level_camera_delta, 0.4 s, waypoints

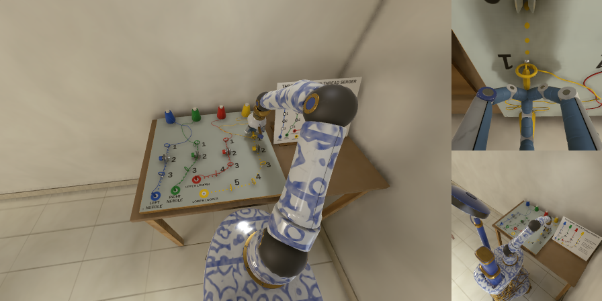R 144 617 636, -5 94 34, -92 -18 36, 0, tips 0 -7 133, 7 5 133, -6 4 132. Base. Head -6 51. Camera 1426, 0 78 62, 100 0 0

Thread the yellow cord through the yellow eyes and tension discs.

R501504490497500499500t500503498i497496497m503498498 E501500
